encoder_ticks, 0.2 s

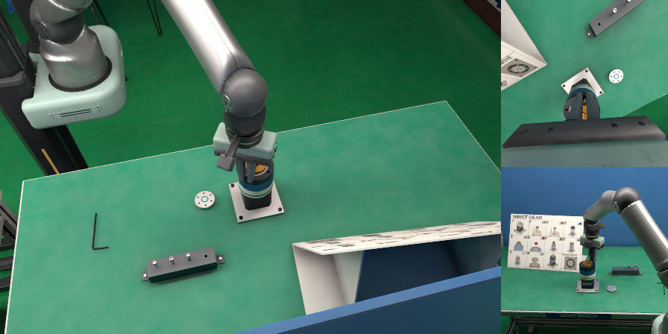R joints 39 40 -21 86 16 56 54, 388 -467 146, 0 0 -100, -88 48 0, 7. Torso joints 522. Camera 291 -962 827, 13 60 -79, 97 -23 -2
2496,2508,1810,3031,2231,2691,2661,7,522

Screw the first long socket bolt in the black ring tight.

2447,2517,1735,3040,2291,2698,2930,0,522
